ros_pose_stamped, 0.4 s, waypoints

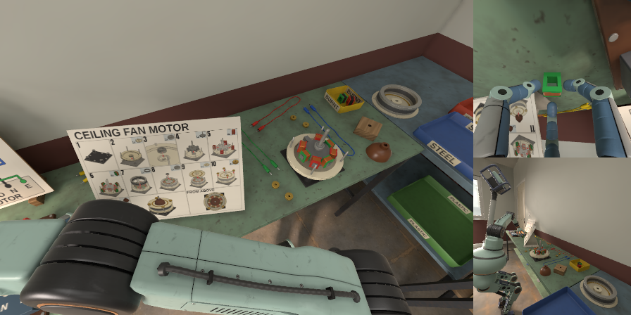R 370 516 37, 39 -32 -86, 88 41 25, 42, tips 0 -29 147, 25 15 146, -25 14 146. Base. Head -25 55. Camera 46 179 623, 52 -24 -82, -42 -91 0
pose: {position: {x: 0.3699, y: 0.5164, z: 0.0368}, orientation: {x: 0.545, y: 0.797, z: -0.021, w: 0.261}}
gripper: {position: 0.0420}
thumb: {thumb_x: 0.0000, thumb_y: -0.0294, thumb_z: 0.1465}
index: {index_x: 0.0252, index_y: 0.0147, index_z: 0.1464}
middle: {middle_x: -0.0247, middle_y: 0.0141, middle_z: 0.1463}
base: {forward: 0.0000, left: 0.0000, turn_left: 0.000}
head: {pan: -0.437, tilt: 0.959}

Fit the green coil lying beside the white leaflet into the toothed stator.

pose: {position: {x: 0.3699, y: 0.5164, z: 0.0370}, orientation: {x: 0.545, y: 0.797, z: -0.021, w: 0.261}}
gripper: {position: 0.0261}
thumb: {thumb_x: 0.0000, thumb_y: -0.0224, thumb_z: 0.1465}
index: {index_x: 0.0182, index_y: 0.0107, index_z: 0.1464}
middle: {middle_x: -0.0167, middle_y: 0.0091, middle_z: 0.1463}
base: {forward: -0.0001, left: -0.0002, turn_left: 0.000}
head: {pan: -0.439, tilt: 0.958}
